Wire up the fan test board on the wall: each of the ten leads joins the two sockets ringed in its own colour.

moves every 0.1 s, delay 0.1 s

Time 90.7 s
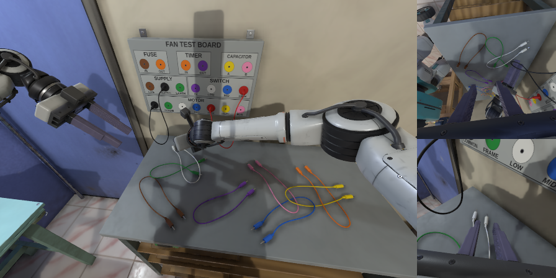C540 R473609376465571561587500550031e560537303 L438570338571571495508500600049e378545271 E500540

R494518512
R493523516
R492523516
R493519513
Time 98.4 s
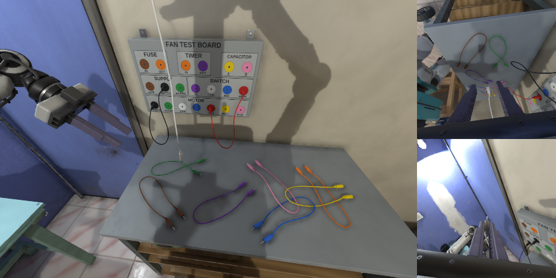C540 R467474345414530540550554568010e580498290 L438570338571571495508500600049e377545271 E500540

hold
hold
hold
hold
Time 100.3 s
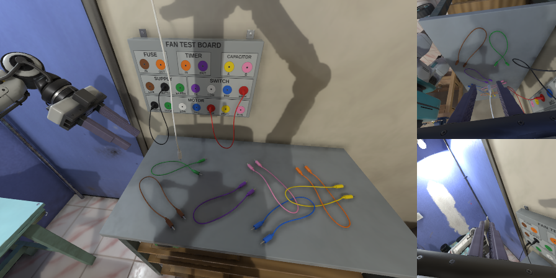C540 R467474345414530540550554568010e580498290 L446572337570571493508502600049e379546273 E500540

L546512498496500500500
L535510498497500500500
L524507498
R500500499500499500500 L511503499
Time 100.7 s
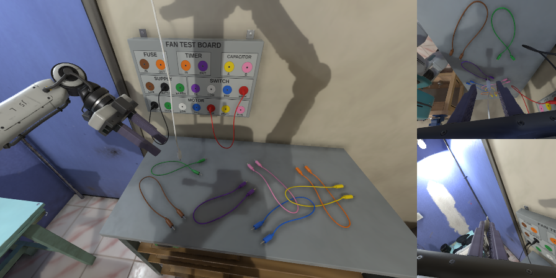C540 R467474345414530540550554568010e580498290 L466578336570571488508508599049e386550279 E500540

L503501500499500500500
hold
R500500501
hold
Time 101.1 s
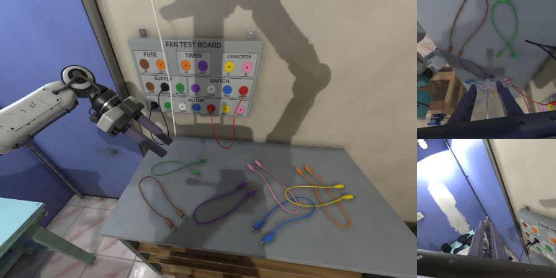C540 R468474344413530539550554568010e580498290 L468579336570571488508509599049e387550280 E500540

hold
L504502500501500500500
L509504500
L513508500501500501500
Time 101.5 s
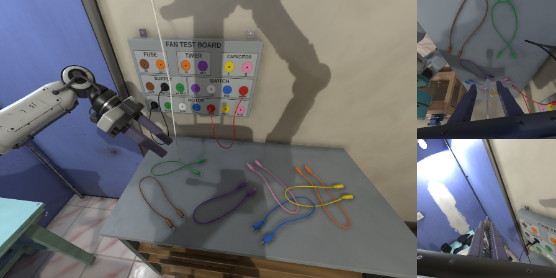C540 R468474345413530539550554568010e580498290 L469579336570571488508508599049e387550280 E500540

L515510499
L513510499
L509508499
hold
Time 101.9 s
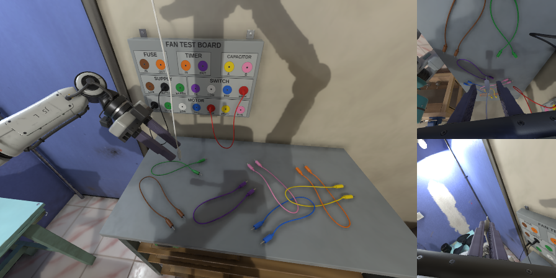C540 R468474345413530539550554568010e580498290 L475583336569571489508508599049e389552282 E500540

L501501500
L500500500
L500500500500500500460
L500500500500500500460
L500500500500500500460
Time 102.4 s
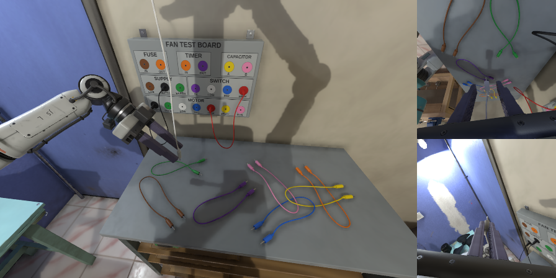C540 R468474345413530539550554568010e580498290 L476584336569571489508508599047e389552282 E500540

L500500500500500500460
L500500500500500500475
hold
hold
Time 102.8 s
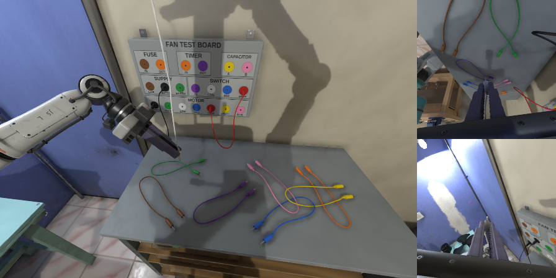C540 R468474345413530539550554568010e580498290 L476584336569571489508508599011e389552282 E500540

hold
R503505500500501500500 L499499502503502502500
R508511501499501499500 L498498504506505504500
R514519502499502498500 L497496507510508506500
R518526502499502497500 L496494511514510508500
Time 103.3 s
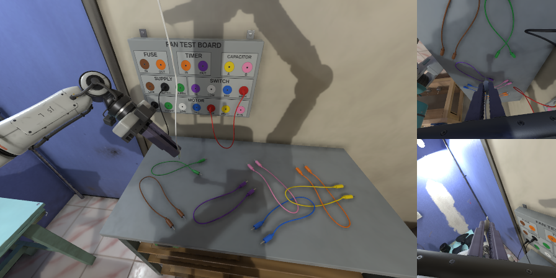C540 R471479345415532541552554567010e584500290 L475583337565576491515499599011e390550283 E500540

R523533503498503496500 L495493514519513511500
R528539504497504495500e528510492 L494491516522516512500
R530543504497506496500 L493490517523517513500
R531544504497507497500 L493489518523517513500
